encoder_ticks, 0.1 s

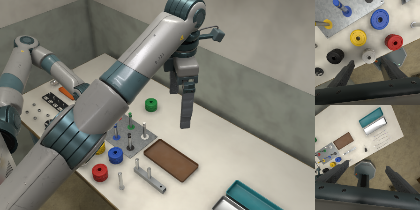R joints 134 -10 -117 27 140 -115 37, 630 25 642, 0 0 -100, 0 -100 0, 128. L joints 6 95 -23 140 89 -79 66, 292 430 134, -16 -5 -99, 32 -95 -1, 92. Torso joints 741. Camera 476 -579 1183, 12 75 -66, 99 -16 0
3578,1939,718,2354,3640,740,2470,128,2114,3127,1786,3638,3059,1145,2804,92,741

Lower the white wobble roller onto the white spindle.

3577,1937,717,2351,3640,739,2469,128,2087,3118,1748,3625,3074,1182,2882,92,741
